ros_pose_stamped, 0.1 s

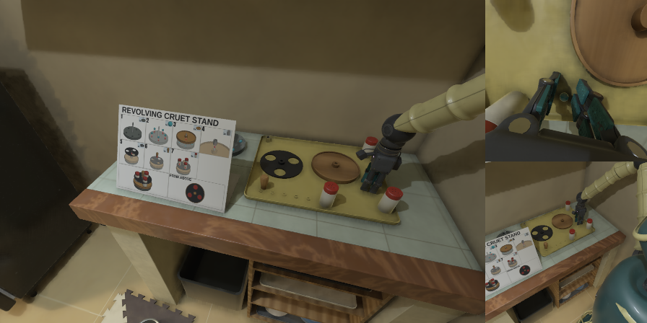R 637 -537 26, 0 1 -100, 85 -53 0, 32. Base. Camera 135 -12 596, 76 -10 -64, -12 -99 0
pose: {position: {x: 0.6373, y: -0.5367, z: 0.0262}, orientation: {x: -0.875, y: -0.483, z: -0.003, w: 0.001}}
gripper: {position: 0.0318}
base: {forward: 0.0000, left: 0.0000, turn_left: 0.000}

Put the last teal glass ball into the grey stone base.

pose: {position: {x: 0.6371, y: -0.5369, z: 0.0265}, orientation: {x: -0.875, y: -0.484, z: -0.004, w: 0.001}}
gripper: {position: 0.0118}
